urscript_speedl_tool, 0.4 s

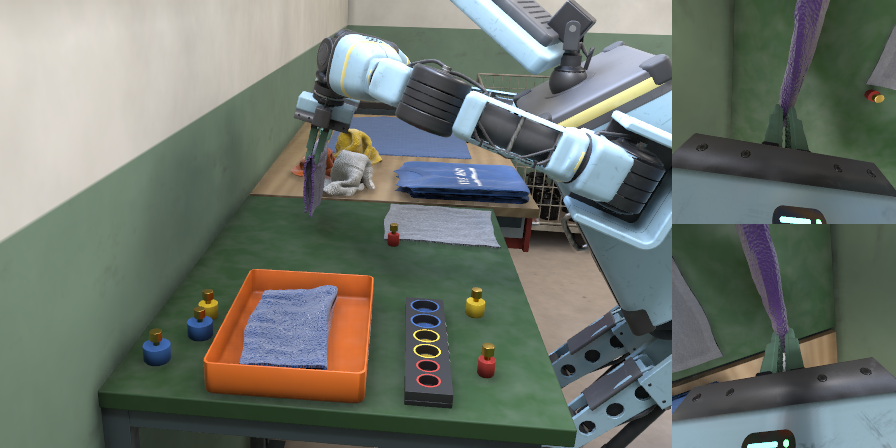R -17 332 1571, -26 96 -5, -96 -26 11, 5. L -40 333 1349, -24 97 9, 96 25 -11, 6. Base. Camera 530, 1 33 94, 100 -2 0

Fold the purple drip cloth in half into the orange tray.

speedl(in_tool([0.127, 0.007, 0.012, -0.06, 0.00, -0.03]), a=5) # right
rq_move(239) # right
speedl(in_tool([-0.127, -0.005, -0.008, 0.04, 0.00, 0.00]), a=5) # left
rq_move(238) # left
set_base([0.000, 0.000, 0.000])
